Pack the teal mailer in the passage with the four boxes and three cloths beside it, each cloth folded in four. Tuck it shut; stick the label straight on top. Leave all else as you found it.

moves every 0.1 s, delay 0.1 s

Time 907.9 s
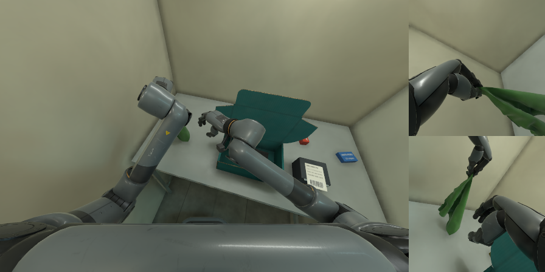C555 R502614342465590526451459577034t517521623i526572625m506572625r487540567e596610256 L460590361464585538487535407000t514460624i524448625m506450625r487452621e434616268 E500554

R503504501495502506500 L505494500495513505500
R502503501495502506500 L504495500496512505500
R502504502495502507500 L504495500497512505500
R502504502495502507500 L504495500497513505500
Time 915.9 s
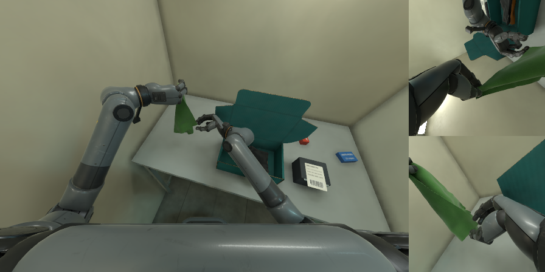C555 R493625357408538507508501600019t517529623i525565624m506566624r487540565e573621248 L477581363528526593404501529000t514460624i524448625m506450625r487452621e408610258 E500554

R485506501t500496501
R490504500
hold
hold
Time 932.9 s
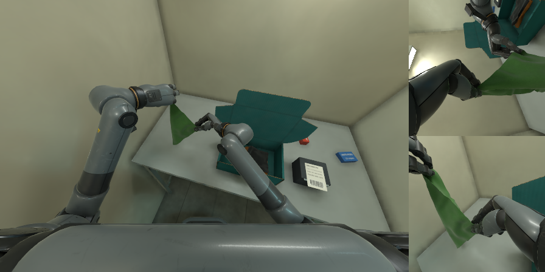C555 R492621350420560506501491600000t516538625i524552625m506551625r486542556e573621248 L468586358503556583401514494000t514460624i524448625m506450625r487452621e412613255 E500554

R499494495502499495500 L494503498493491497500e509505499
R499493495501498494500 L494504497493491497500
R498493495501498494500 L494504497494491497500
R498494495502499494500 L493504498494491497500
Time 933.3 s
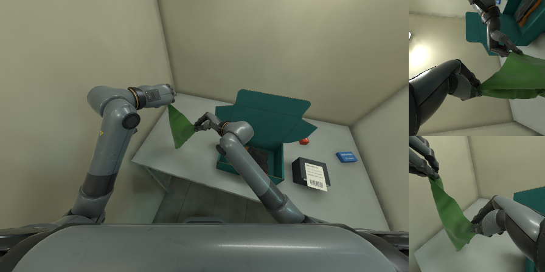C555 R492619348426566506498489599000t516538625i524552625m506551625r486542556e574621249 L465588357495564576404517479000t514460624i524448625m506450625r487452621e415615255 E500554

R498493495502499494500 L493503497494490497500
R498493496501498494500 L493503497494490496500
R498493496501498495500 L493504497495490496500
R498493496502499495500 L494504498495490496500
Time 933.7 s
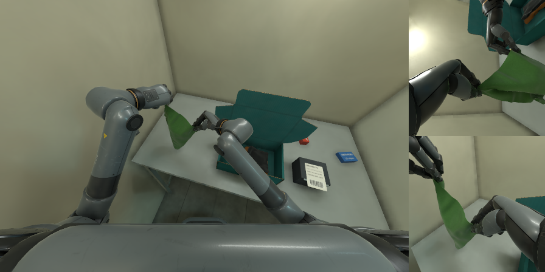C555 R491616346432573506495487599000t516539625i524552625m506551625r486542556e575620251 L461590356488571569409520464000t514460624i524448625m506450625r487452621e418616254 E500554

R497493495502499494500 L494503498495490496500
R497493495502498494500 L493503497495490496500
R498493495502498494500 L493504497496490496500
R498494495501499494500 L494504498496490495500
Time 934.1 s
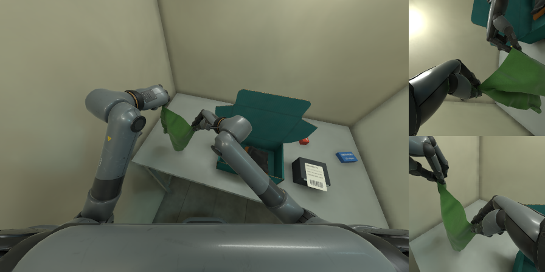C555 R490613344438578507492484598000t516539625i524552625m506551625r486542556e575620253 L458592354483577562417523449000t514460624i524448625m506450625r487452621e421617253 E500554

R498493496501499494500 L494503498496489495500
R498492496502498495500 L493504498496489495500e512505497
R497493495502498495500 L493504497497489495500
R497494495501499494500 L493504497497489495500
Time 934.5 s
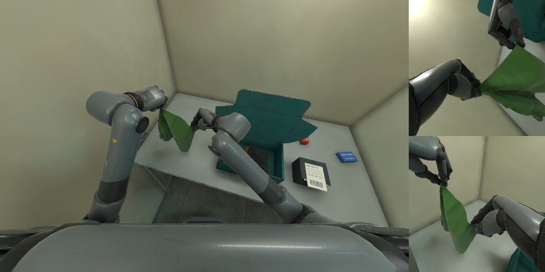C555 R490611342444583508488482598000t516539625i524552625m506551625r486542556e575619256 L455594353480582554428526435000t514460624i524448625m506450625r487452621e425619252 E500554

R498493496501499494500 L493503497497489496500
R498493496502498494500e503496511 L492504498497489495500
R498493495502498494500 L493504498498488495500
R498494495501499494500 L493504498498488495500
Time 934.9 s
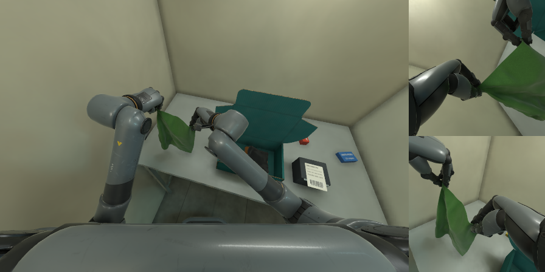C555 R489608340452587509485481597000t516539625i524552625m506551625r486542556e575618260 L452596352478585547442528423000t514460624i524448625m506450625r487452621e429620250 E500554

R498493496502499494500 L493504497498488495500
R497493495502498494500 L492504497498488494500e502501495
R497493495501498495500 L493504497499489494500e494500495
R498494496501499495500 L492504497499489495500e497500494
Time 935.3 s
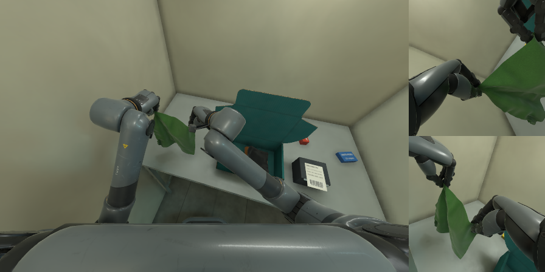C555 R488605338459591511481480596000t516539625i524552625m506551625r486542556e574616265 L449597350477588541459530414000t514460624i524448625m506450625r487452621e432621249 E500554

R497494495502499494500 L492504497499488494500e504502494
R498493495502498494500 L493504497500488494500e501501494
R498493495501498494500 L494504497500488494500e494500494
R498493495501499494500 L493504498500488494500e498500494
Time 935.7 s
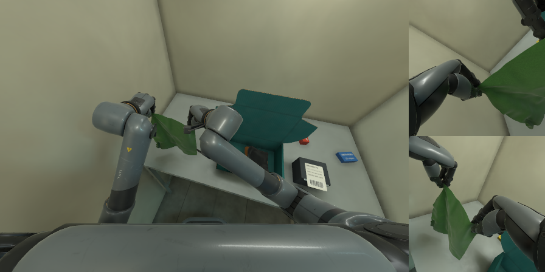C555 R488603337467594512478480595000t516539625i524552625m506551625r486542556e573615269 L445599349478590537478532408000t514459624i524448625m506450625r487452621e432622246 E500554

R497494496502499494500 L492504498501488494500e505502494
R498494496502498495500 L493504497501489495500e502502494
R499496497501499497500 L496502498501493497500e498500496
hold
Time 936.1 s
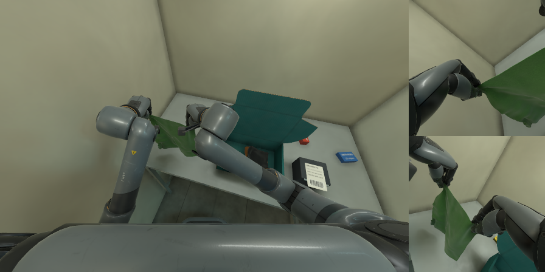C555 R487600335474596514474479594000t516539625i524552625m506551625r486542556e572613273 L443601347480592534496534406000t514459624i524448625m506450625r487452621e432622243 E500554

hold
hold
hold
L500500499
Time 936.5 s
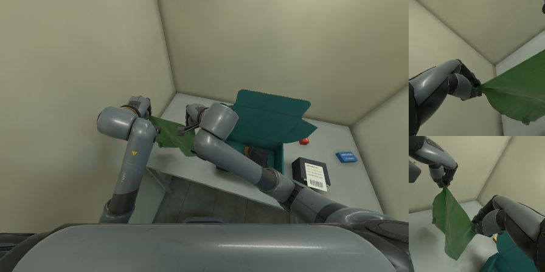C555 R487600335474596514474479594000t516539625i524552625m506551625r486542556e572613273 L442601347480592534497535406000t514459624i524448625m506450625r487452621e431622243 E500554

hold
L500500500
hold
hold
hold
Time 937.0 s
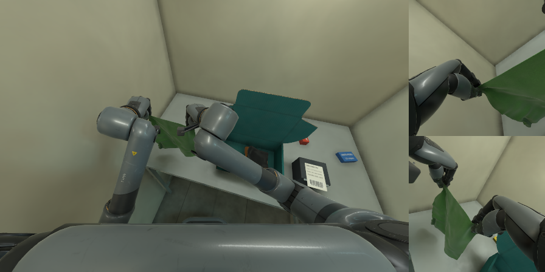C555 R487600335474596514474479594000t516539625i524552625m506551625r486542556e572613273 L442601347480592535497535406000t514459624i524448625m506450625r487452621e431622243 E500554

hold
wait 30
R497503496 L498503495
R495507491 L495507491
R494508488 L494508489
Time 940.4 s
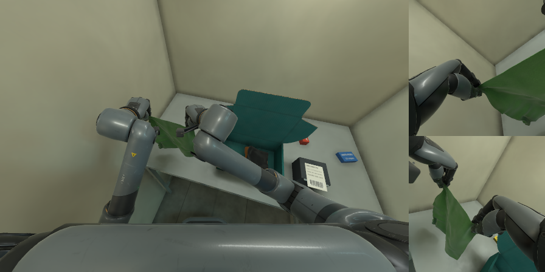C555 R486601333474596514474479594000t516539625i524552625m506551625r486542556e572613273 L442602346480592534497534406000t514459624i524448625m506450625r487452621e431622241 E500554

R494507488 L494508489
R494508490 L495508489
R494509490 L495509490
R494508490 L495509490
